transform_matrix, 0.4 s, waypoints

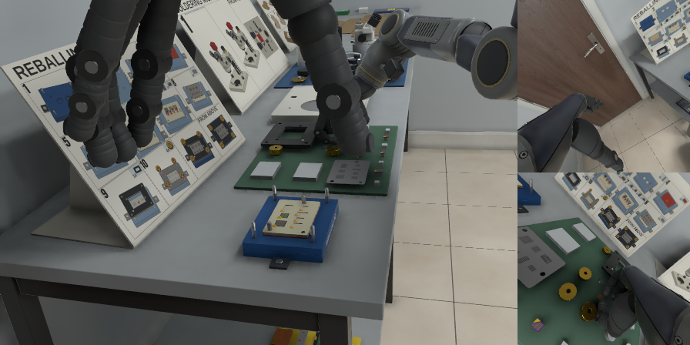R 428 -431 1, 3 0 -100, 98 18 3, 1, tips 18 35 106, 19 58 107, 7 44 70, -10 40 63, -21 39 57. L 362 289 303, 0 0 -100, -100 0 0, 96, tips 15 12 123, 21 -106 124, 4 -106 125, -13 -107 122, -28 -104 102. Base. Camera 272 521 390, 30 -86 -41, -95 -29 -9
right matrix: -0.184 0.983 0.026 0.428 0.983 0.184 0.001 -0.431 -0.004 0.025 -1.000 0.001; gripper: 0.001; thumb: 0.018 0.035 0.106; index: 0.019 0.058 0.107; middle: 0.007 0.044 0.070; ring: -0.010 0.040 0.063; little: -0.021 0.039 0.057
left matrix: 0.000 -1.000 -0.003 0.362 -1.000 0.000 0.002 0.289 -0.002 0.003 -1.000 0.303; gripper: 0.096; thumb: 0.015 0.012 0.123; index: 0.021 -0.106 0.124; middle: 0.004 -0.106 0.125; ring: -0.013 -0.107 0.122; little: -0.028 -0.104 0.102
base: 0.000 0.000 0.000

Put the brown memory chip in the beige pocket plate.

right matrix: -0.185 0.982 0.024 0.427 0.983 0.185 0.001 -0.431 -0.004 0.024 -1.000 0.006; gripper: 0.000; thumb: 0.018 0.038 0.105; index: 0.019 0.054 0.106; middle: 0.007 0.044 0.065; ring: -0.010 0.040 0.059; little: -0.021 0.040 0.053
left matrix: 0.000 -1.000 -0.002 0.362 -1.000 0.000 0.001 0.289 -0.001 0.002 -1.000 0.303
